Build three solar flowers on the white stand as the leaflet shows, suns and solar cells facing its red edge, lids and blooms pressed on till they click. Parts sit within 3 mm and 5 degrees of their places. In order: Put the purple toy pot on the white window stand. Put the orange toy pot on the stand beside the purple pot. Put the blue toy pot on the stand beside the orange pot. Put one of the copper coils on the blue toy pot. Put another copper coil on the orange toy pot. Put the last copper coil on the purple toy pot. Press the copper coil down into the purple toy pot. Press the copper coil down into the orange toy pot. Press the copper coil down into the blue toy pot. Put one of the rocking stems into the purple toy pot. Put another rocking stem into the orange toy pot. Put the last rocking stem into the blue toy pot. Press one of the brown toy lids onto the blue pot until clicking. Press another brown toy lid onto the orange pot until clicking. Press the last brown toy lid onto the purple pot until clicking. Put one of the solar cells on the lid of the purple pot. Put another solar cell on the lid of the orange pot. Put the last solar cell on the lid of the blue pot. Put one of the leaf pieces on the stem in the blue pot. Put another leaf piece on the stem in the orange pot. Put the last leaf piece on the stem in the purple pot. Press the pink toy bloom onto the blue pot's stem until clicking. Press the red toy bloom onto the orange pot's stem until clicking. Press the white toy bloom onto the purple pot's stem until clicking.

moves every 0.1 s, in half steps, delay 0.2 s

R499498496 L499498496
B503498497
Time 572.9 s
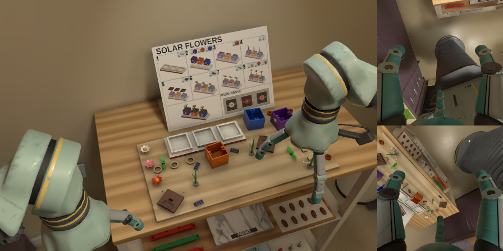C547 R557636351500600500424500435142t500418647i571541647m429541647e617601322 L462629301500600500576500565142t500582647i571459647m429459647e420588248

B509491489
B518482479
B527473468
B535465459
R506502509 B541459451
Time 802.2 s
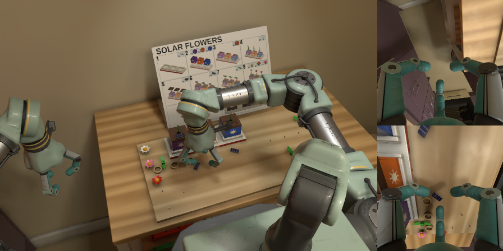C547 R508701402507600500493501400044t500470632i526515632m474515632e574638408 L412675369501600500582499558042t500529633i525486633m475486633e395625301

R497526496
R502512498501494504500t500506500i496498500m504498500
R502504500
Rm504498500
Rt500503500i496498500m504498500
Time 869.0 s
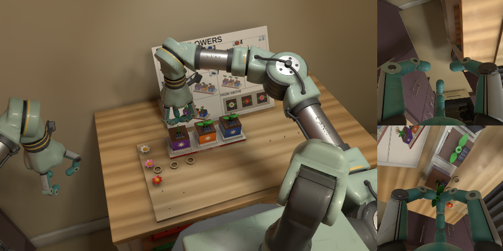C547 R490675423500600501527500404007t500483633i507504632m493505632e557617400 L412675369501600500582499558042t500529633i525486633m475486633e395625301

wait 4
R502502498498506500500
R502508500496510501500
R500516500492518499500
R500520500492520499500
R500518500492518499500
R502514500496512501500
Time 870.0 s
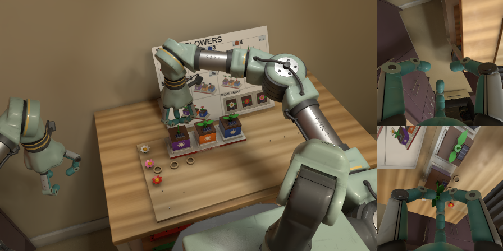C547 R490677423500600498520498402007t500483633i507504632m493505632e557619401 L412675369500600500582499558042t500529633i525486633m475486633e395625301

R502508500
R504508497
R504506497
R504506497
hold
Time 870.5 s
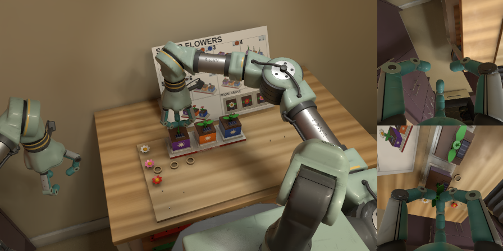C547 R489680423500600495513495401007t500483633i507504632m493505632e556622401 L412675369500600500582499558042t500529633i525486633m475486633e395625301

R504502497
hold
hold
hold
R504504499
R504512499
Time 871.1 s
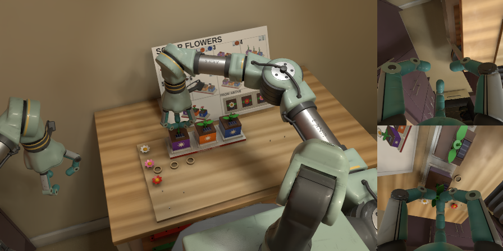C547 R489681423500600495514495401007t500483633i507504632m493505632e556622401 L412675369501600500582499558042t500529633i525486633m475486633e395625301

R504524497500498500500
R504528497
R504524497
R504516497500498500500i497499499m504496496
hold
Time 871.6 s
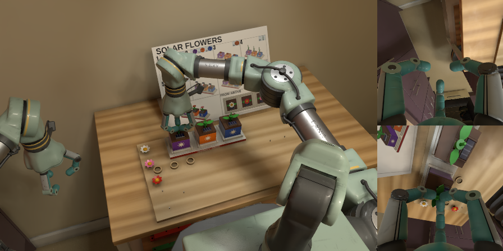C547 R489685423500600495514495401007t500483633i507504632m493505632e556625402 L412675369501600500582499558042t500529633i525486633m475486633e395625301

hold
hold
Rt500503499i498499499m503497498
Rt500501499i499500499m501499499
Rt500499500i501500500m499500500
Rt500498500i502501500m498501500
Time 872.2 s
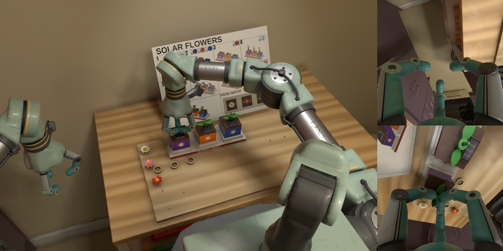C547 R490687423500600495515495401007t500483633i507504633m493505633e556626402 L412675369501600500582499558042t500529633i525486633m475486633e395625301

Rt500497500i503502500m497502500
Rt500496500i504502500m496502500
Rt500491500i512507500m488506500
Rt500495500
Rt500499500
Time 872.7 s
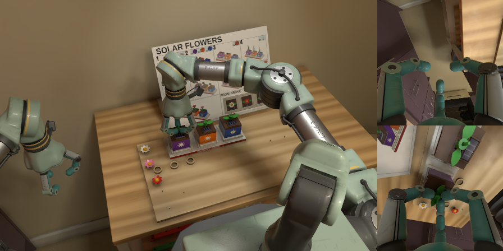C547 R490687423500600495515495401015t500478633i510506633m489507633e556626402 L412675369501600500582499558042t500529633i525486633m475486633e395625301

hold
hold
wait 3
Rt500506500i495497500m504497500
hold
Rt500506500m504497500
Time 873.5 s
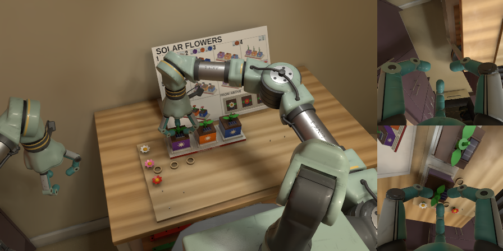C547 R490687423500600495515495401030t500477633i520512633m480512633e556626402 L412675369501600500582499558042t500529633i525486633m475486633e395625301

Rt500504500i495497500m505498500
Rt500504500i495497500m505498500
Rm505498500
Rt500499499i495497499m505497500
Ri495497499m504497500
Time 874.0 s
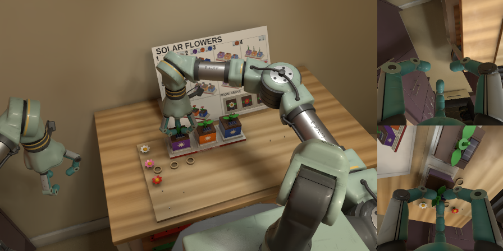C547 R490687423500600495515495401014t500485633i512507633m487508633e556626402 L412675369501600500582499558042t500529633i525486633m475486633e395625301

Ri495497500m504497500
Rt500499500i496497500m505497500
Ri496497500m505497500
Rt500502499i498499498m502499498
R504500499t500504498i497499496m503499496
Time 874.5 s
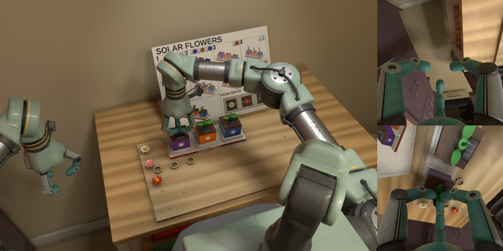C547 R490687423500600495515495401008t500482633i507504633m492505633e556626402 L412675369501600500582499558042t500529633i525486633m475486633e395625301

hold
Ri497498498m502498498
hold
hold
R502498498500498500500
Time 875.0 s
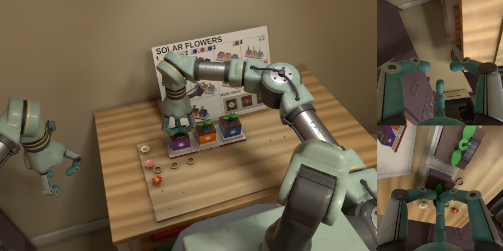C547 R490687423500600495515495401006t500483632i507504632m493505632e556626402 L412675369501600500582499558042t500529633i525486633m475486633e395625301

R502498498500494500500
R504498497500490500500
R504498497500490500500
hold
hold
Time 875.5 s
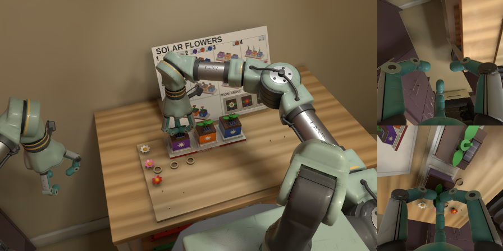C547 R490687423501600495520495402006t500483632i506504632m492504632e556626402 L412675369501600500582499558042t500529633i525486633m475486633e395625301

hold
Rt500502499i498498498
Rt500501500i499499500m501500500
Rt500499500i501500500m499500500
Rt500498500i502501500m498501500
Rt500496500i503502500m497502500
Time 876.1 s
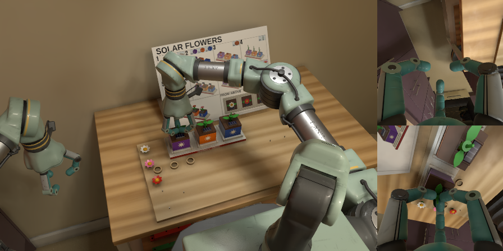C547 R490687423501600495521495402007t500483632i507504633m492505632e556626402 L412675369501600500582499558042t500529633i525486633m475486633e395625301

Rt500495500i504502500m496502500
Rt500491500i513507500m489507500
Rt500495500m490506500
Rt500499500i509505500
hold
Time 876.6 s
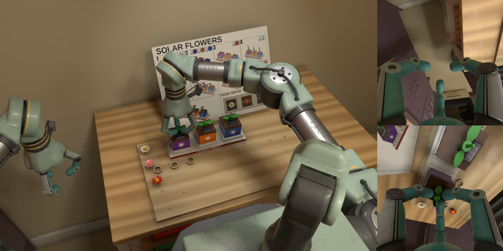C547 R490687423501600495521495402028t500474632i517510632m483510632e556626402 L412675369501600500582499558042t500529633i525486633m475486633e395625301

hold
hold
hold
hold
hold
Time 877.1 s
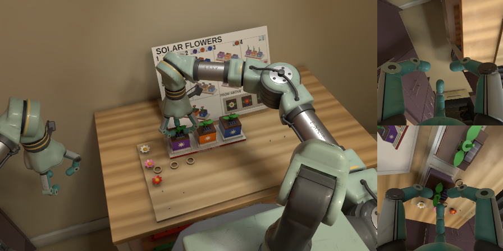C547 R490687423501600495521495402032t500476632i521512633m480512632e556626402 L412675369501600500582499558042t500529633i525486633m475486633e395625301

hold
hold
hold
hold
Rt500504500i497498500m503498500
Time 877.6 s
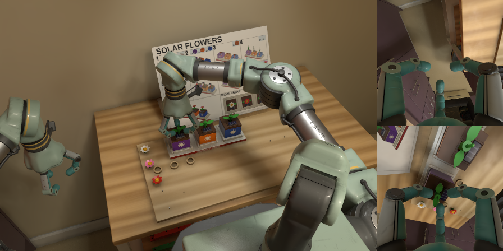C547 R490687423501600495521495402032t500476632i521512633m480512632e556626402 L412675369501600500582499558042t500529633i525486633m475486633e395625301

Rt500506500i496498500m504497500
Ri496498500
Rt500504500i496497500m504497500
Rt500503500i496497500m504498500
Rt500503500i496497500m504498500
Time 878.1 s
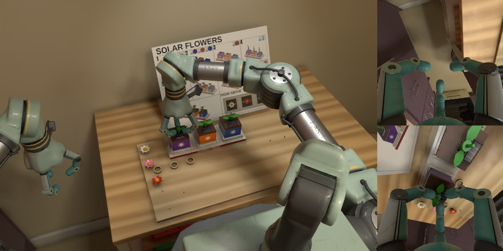C547 R490687423501600495521495402023t500481632i517510633m483510633e556626402 L412675369501600500582499558042t500529633i525486633m475486633e395625301

Rt500504500i495498500m505498500
Rt500498500i495498500m505497500
Ri495497500m505497499
Ri495497500m505496499
Ri495497500m505497500
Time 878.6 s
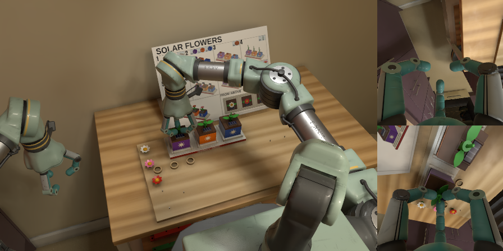C547 R490687423501600495521495402013t500483633i511507633m489507633e556626402 L412675369501600500582499558042t500529633i525486633m475486633e395625301

Ri495497500m504497500
Rt500502500i499499499m501500500
Rt500504498i497498497m502499497
Rt500505498i497498496m503498496
Rt500505498i496497497m504497497
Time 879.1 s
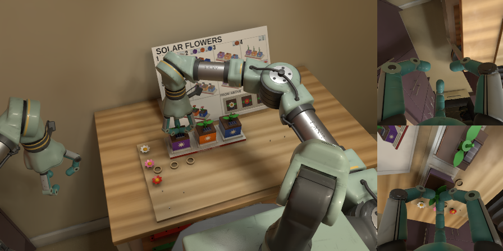C547 R490687423501600495521495402008t500481633i507504634m493504633e556626402 L412675369501600500582499558042t500529633i525486633m475486633e395625301

hold
hold
hold
R504498497500508502500
R504498497500516502500e496512503
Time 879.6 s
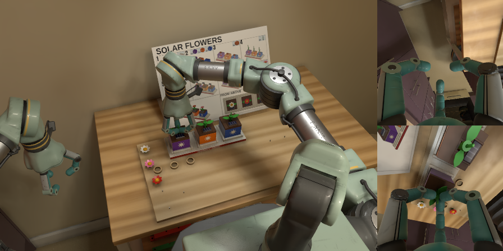C547 R490687423501600495521495402007t500483633i507504633m493504633e556626402 L412675369501600500582499558042t500529633i525486633m475486633e395625301

R504498497500522500500
R502498500500522500500
hold
R502498498
R504498497500502500500
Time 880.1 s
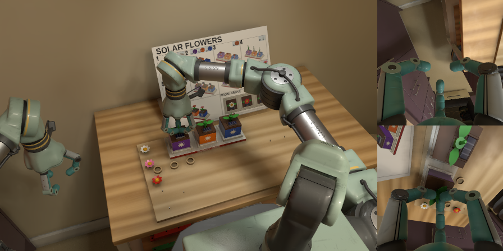C547 R489687423500600495509495401007t500483633i507504633m493504633e557627402 L412675369501600500582499558042t500529633i525486633m475486633e395626301

hold
hold
Rt500503498i497498498m503498497
Rt500501499i499499499m501499499
Rt500499500i501500500m499500500
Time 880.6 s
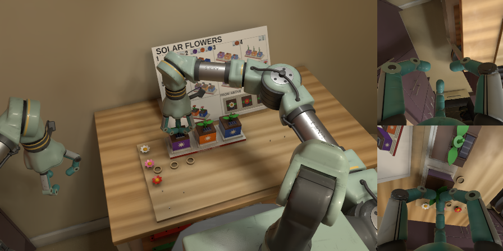C547 R489687423500600495507495400007t500483633i507504633m493504633e557627402 L412675369501600500582499558042t500529633i525486633m475486633e395626301

Rt500498500i502501500m498501500
Rt500497500i503502500m497502500
Rt500496500i504502500m496502500
Rt500491500i513507500m488507500
Rt500495500
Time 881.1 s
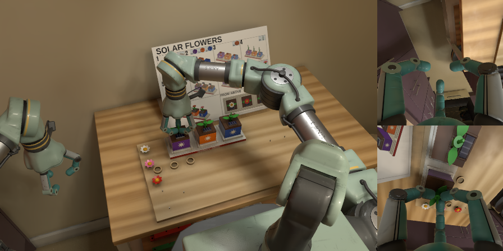C547 R489687423500600495507495400013t500479633i509506633m490506633e557627402 L412675369501600500582499558042t500529633i525486633m475486633e395626301

Rt500499500
Rm496502500
hold
hold
hold
hold
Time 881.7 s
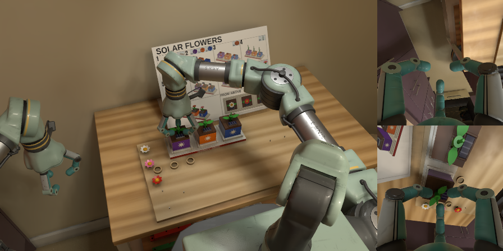C547 R489687423500600495507495400033t500476633i521512633m479512633e557627402 L412675369501600500582499558042t500529633i525486633m475486633e395626301

R504498497500496500500
R504500497500490500500
R504500497500486500500
R504502497500486500500
R504500497500488500500
R504500497500492500500
R504498499500490502500
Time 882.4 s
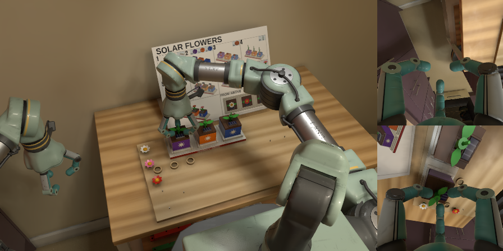C547 R490688423501600495515495401033t500476633i521512633m479512633e556627402 L412675369501600500582499558042t500529633i525486633m475486633e395626301

R504498499500488502500
R504496499500486500500
R504498497500486500500
R504496497500484500500
R504498497500484500500
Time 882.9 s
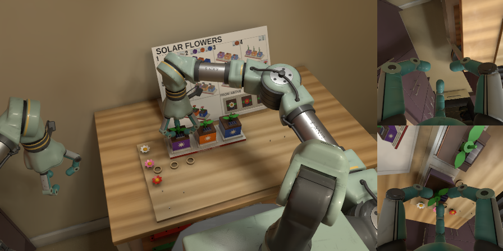C547 R490688423501600495524495403033t500476633i521512633m479512633e556627402 L412675369500600500582499558042t500529633i525486633m475486633e395626301

R504498499500484500500
R504498499500484500500
R504498497500484500500
R504496497500484500500
R504496497500484500500
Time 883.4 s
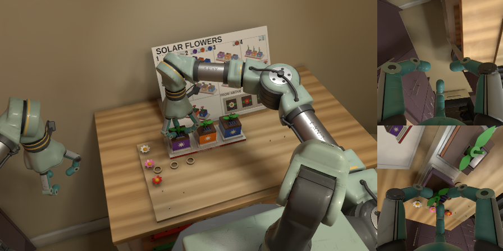C547 R490688423501600495534494406033t500476633i521512633m479512633e556627402 L412675369501600500582499558042t500529633i525486633m475486633e395626301

R504496497500486502500
R504498497500490502500
R504498497500492500500
hold
hold
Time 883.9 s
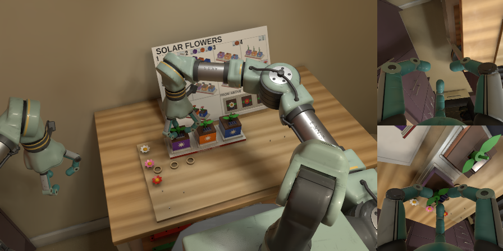C547 R490688423502600495544495411033t500476633i521512633m479512633e556626402 L412675369501600500582499558042t500529633i525486633m475486633e395626301

hold
hold
hold
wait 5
R504498499500498502500
hold
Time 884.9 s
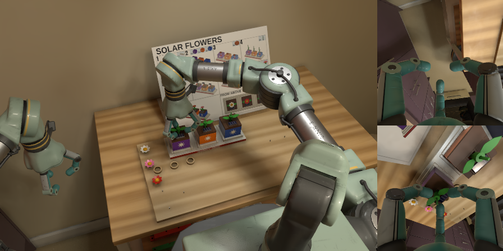C547 R490688423502600495545494411033t500476633i521512633m479512633e555626402 L412675369501600500582499558042t500529633i525486633m475486633e395626301

R504498499500494500500
R504496497500492500500
R504496497500490500500
R504496497500488500500
R504498499500488500500
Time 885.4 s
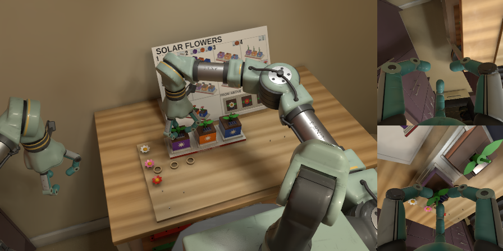C547 R490688423502600495548494413033t500476633i521512633m479512633e555626402 L412675369501600500582499558042t500529633i525486633m475486633e395626301

R504498499500490500500
R504498497500492500500
hold
hold
hold
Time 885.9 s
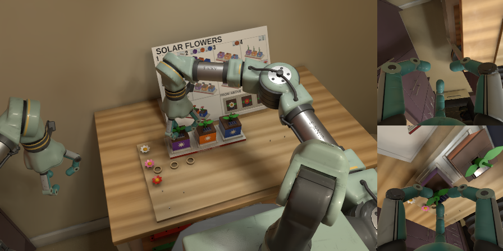C547 R490688423503600495555494417033t500476633i521512633m479512633e555626402 L412675369501600500582499558042t500529633i525486633m475486633e395626301

R504498499500502500500
R504498499500506502500
R504498497500512502500
R502498498502516500500
R502496498502516500500
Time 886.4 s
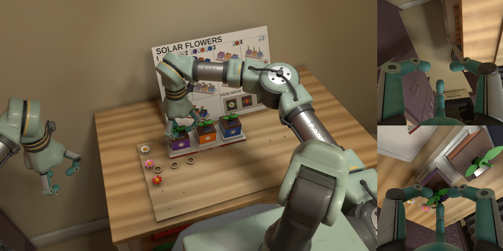C547 R490688423502600495553494415033t500476633i521512633m479512633e556626402 L412675369501600500582499558042t500529633i525486633m475486633e395626301

R502496498500514500500
hold
R504498497
hold
hold
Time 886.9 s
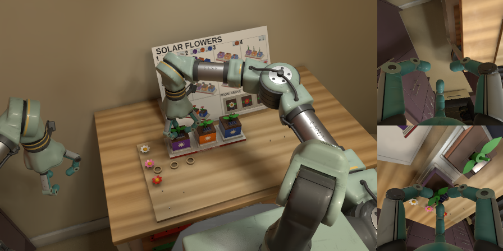C547 R490688423502600495545495411033t500476633i521512633m479512633e556626402 L412675369501600500582499558042t500529633i525486633m475486633e395626301

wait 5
R502488498
R499478494500498500500
R487468484502490502500
R473466472502480502500t500497500i503501500m497502500
R452478455502468502500t500495500i504502500m496502500
R436494444505458503500m496502500
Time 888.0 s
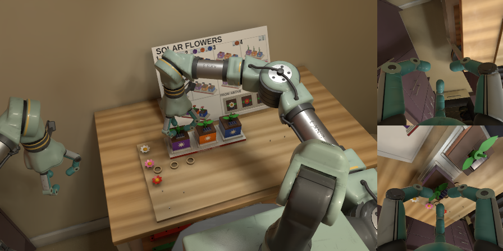C547 R488684421502600496550495413034t500475633i522512633m479512633e554623401 L412675369500600500582499558042t500529633i525486633m475486633e395626301

R426518435505452503500
R424534434505450503500
R431548441505456503500
R443554449503462504500
R459550462502472502500
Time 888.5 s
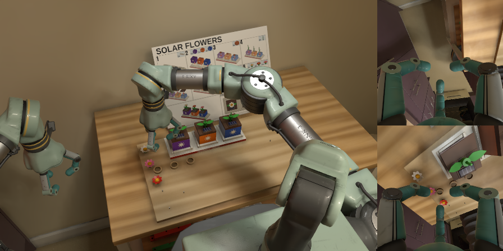C547 R473687410501600499573498432042t500471633i525514633m475514633e544624396 L412675369501600500582499558042t500529633i525486633m475486633e395626301

R475540474502482502500
R489522486
hold
hold
hold
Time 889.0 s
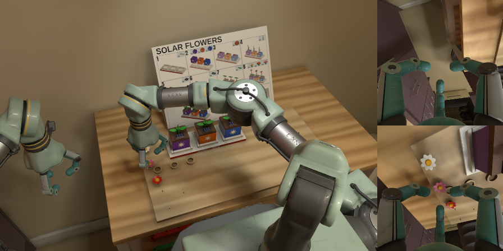C547 R465696404500600501584500445042t500471633i525514633m475514633e535630392 L412675369501600500582499558042t500529633i525486633m475486633e395625301

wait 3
R504514499
R504532499
R506554497498498500500
R504560497
R504550497
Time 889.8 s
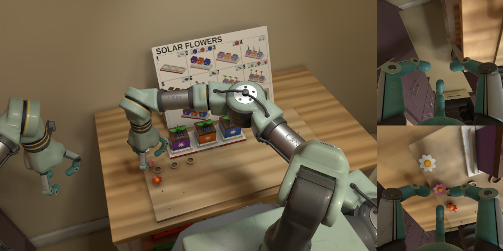C547 R466699404500600500584500445042t500471633i525514633m475514633e535632392 L412675369501600500582499558042t500529633i525486633m475486633e395625301

R504532499
R504514497
hold
hold
Rt500506500i496498500m504498500
